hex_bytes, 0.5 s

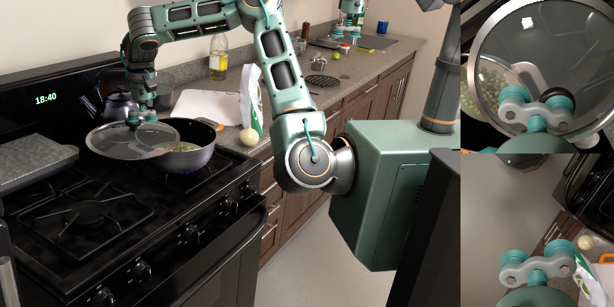R 322 233 1168, 0 100 0, -98 0 -17, 40. L -200 455 1049, -1 100 0, -98 -1 -18, 0. Camera 675, 3 46 89, 100 -6 0

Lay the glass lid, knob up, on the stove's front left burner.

8007FF800800800800000C0FC3584C800800800FFF
